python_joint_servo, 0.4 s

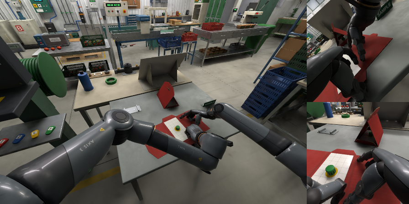R joints 27 60 -35 94 99 -50 4, 568 -207 830, -28 52 -81, 91 41 -5, 72, tips 16 -15 121, 29 104 124, 6 44 74, -13 41 66. L joints 78 -1 -97 84 34 -92 123, 466 -210 831, 14 1 -99, -97 -19 -14, 32, tips 19 -12 109, 27 -78 109, 6 -43 74, -13 -40 66. Torso joints 632. Base. Camera 128 2 1395, 75 1 -66, 2 -100 0
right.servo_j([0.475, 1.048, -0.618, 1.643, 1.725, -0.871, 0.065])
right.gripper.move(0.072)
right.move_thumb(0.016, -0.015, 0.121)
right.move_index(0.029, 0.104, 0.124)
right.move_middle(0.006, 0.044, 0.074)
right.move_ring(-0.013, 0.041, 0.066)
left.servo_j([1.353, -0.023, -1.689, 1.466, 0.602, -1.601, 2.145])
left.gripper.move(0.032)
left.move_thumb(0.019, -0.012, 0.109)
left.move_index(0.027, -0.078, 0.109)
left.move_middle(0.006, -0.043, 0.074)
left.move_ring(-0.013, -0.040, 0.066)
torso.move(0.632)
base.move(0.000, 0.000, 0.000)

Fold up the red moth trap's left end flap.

right.servo_j([0.474, 1.022, -0.633, 1.602, 1.724, -0.876, 0.023])
right.gripper.move(0.057)
right.move_thumb(0.005, -0.006, 0.122)
right.move_index(0.028, 0.090, 0.127)
right.move_middle(0.006, 0.044, 0.075)
left.servo_j([1.366, 0.004, -1.669, 1.461, 0.609, -1.589, 2.110])
left.gripper.move(0.025)
left.move_thumb(0.015, -0.019, 0.106)
left.move_index(0.026, -0.078, 0.109)
left.move_middle(0.006, -0.043, 0.075)
torso.move(0.631)
base.move(0.000, 0.000, 0.001)
